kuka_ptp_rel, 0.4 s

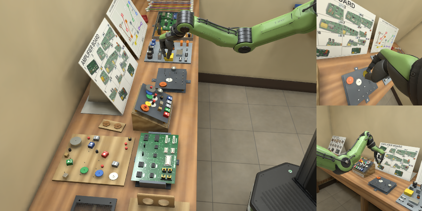R joints 37 39 79 -101 57, 547 -534 180, 0 1 -100, 22 -97 -1, 0, tips 15 38 124, 17 58 126, 7 44 63, -10 42 56. Torso joints 714. Base. Camera 1011 580 894, -27 -72 -64, -93 37 -2

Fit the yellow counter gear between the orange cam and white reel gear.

PTP_REL {A1 -3.74, A2 -0.83, A3 -8.33, A4 10.99, A5 2.54}
